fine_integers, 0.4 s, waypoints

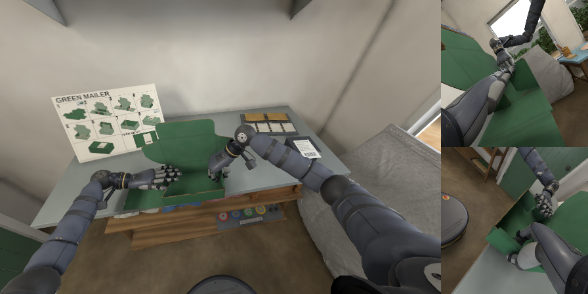R 494 -71 879, 4 -7 -100, -10 99 -7, 5, tips 17 34 124, 23 54 124, 6 53 122, -10 43 53, -22 42 51. L 497 157 842, -4 -60 -80, -3 80 -60, 29, tips 56 -104 74, 26 -144 97, 4 -153 102, -18 -145 98, -40 -124 83. Base. Camera 122 -14 1427, 70 -11 -70, -16 -99 0
49381,-7126,87893,-1540,31035,-1066,491,1736,3353,12413,2274,5409,12377,604,5279,12247,-1022,4307,5326,-2202,4176,5064,49720,15713,84229,219,-29341,9739,2946,5590,-10387,7429,2633,-14351,9705,406,-15315,10212,-1808,-14494,9752,-3964,-12444,8329,0,0,0

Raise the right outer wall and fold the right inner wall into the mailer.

49525,-7303,87219,-1512,31334,-1118,36,1937,6621,10889,2086,4189,11878,503,4341,11730,-1043,4288,5618,-2193,4177,5127,49274,18298,85005,624,-28721,9171,2891,5500,-10488,7448,2653,-14313,9737,408,-15312,10217,-1821,-14484,9726,-4064,-11034,9644,-5,0,2
